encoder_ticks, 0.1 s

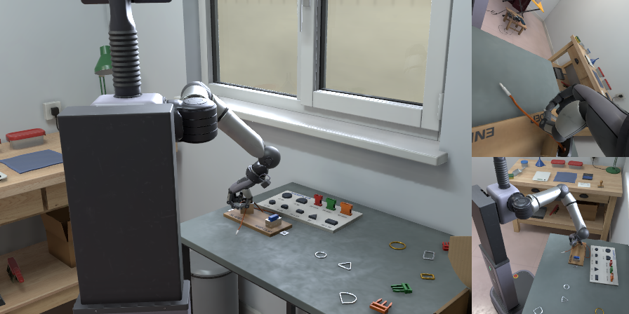R joints 94 -6 -47 103 -80 85 2, 367 -271 48, 3 0 -100, 19 98 0, 0, tips 15 31 90, 16 44 91, 6 37 57, -8 34 51. Torso joints 827. Base. Camera -1234 -214 742, 95 -3 -31, -4 -100 -2
3123,1978,1510,3215,1133,3013,2071,0,15,31,90,16,44,91,6,37,57,-8,34,51,827,0,0,2048

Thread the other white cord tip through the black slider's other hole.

3129,1951,1545,3260,1152,2990,2179,0,15,33,89,16,41,90,6,36,58,-8,34,52,827,0,0,2048
